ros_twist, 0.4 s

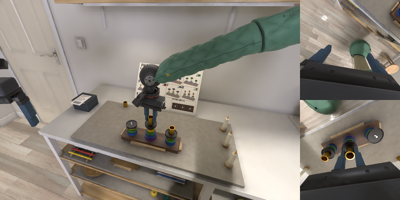R 635 -23 162, 0 0 -100, 47 88 0, 26. L 447 364 326, 0 0 -100, 0 -100 0, 110. Camera 149 0 585, 83 -3 -55, -4 -100 0

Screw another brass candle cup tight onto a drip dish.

right_twist: {linear: {x: 0.000, y: 0.000, z: 0.001}, angular: {x: 0.02, y: 0.00, z: -2.00}}
right_gripper: {position: 0.000}
left_twist: {linear: {x: 0.000, y: 0.000, z: 0.000}, angular: {x: 0.00, y: 0.00, z: 0.00}}
left_gripper: {position: 0.110}
